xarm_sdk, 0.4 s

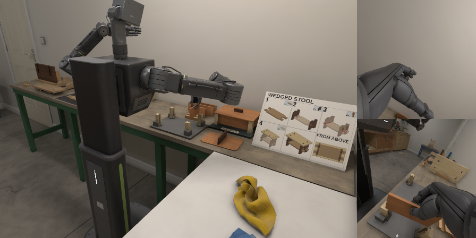R 415 -184 154, -32 1 -95, 1 100 0, 3, tips 12 31 105, 19 45 105, 4 47 106, -8 34 55, -18 32 50. L 436 251 564, 38 -92 -9, -92 -39 1, 81, tips 13 10 103, 18 -89 104, 3 -89 105, -11 -90 102, -24 -88 86. Base. Camera -702 -812 617, 77 51 -39, 55 -83 0
right.set_servo_cartesian([414.8, -184.2, 154.3, 179.8, -18.8, 179.7])
right.set_gripper_position(30)
right.move_thumb(12.4, 31.0, 104.6)
right.move_index(19.2, 45.5, 105.4)
right.move_middle(4.2, 47.5, 105.9)
right.move_ring(-8.1, 34.2, 55.1)
right.move_little(-18.0, 32.5, 50.1)
left.set_servo_cartesian([435.9, 250.9, 563.7, 175.2, -85.0, -62.4])
left.set_gripper_position(850)
left.move_thumb(12.7, 10.3, 103.3)
left.move_index(17.8, -89.0, 104.3)
left.move_middle(3.3, -89.5, 105.3)
left.move_ring(-10.6, -90.1, 102.1)
left.move_little(-23.6, -87.9, 85.7)
base.move(0.0, 0.0, 0.0)

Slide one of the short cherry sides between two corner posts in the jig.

right.set_servo_cartesian([414.8, -184.5, 145.9, 178.0, -16.7, 172.9])
right.set_gripper_position(0)
right.move_thumb(12.9, 41.1, 101.1)
right.move_index(17.8, 39.0, 102.8)
right.move_middle(3.3, 44.3, 104.4)
right.move_ring(-8.2, 34.3, 54.5)
right.move_little(-17.8, 32.5, 50.1)
left.set_servo_cartesian([435.8, 251.0, 563.7, 175.9, -85.0, -63.2])
base.move(0.0, 0.2, 0.0)
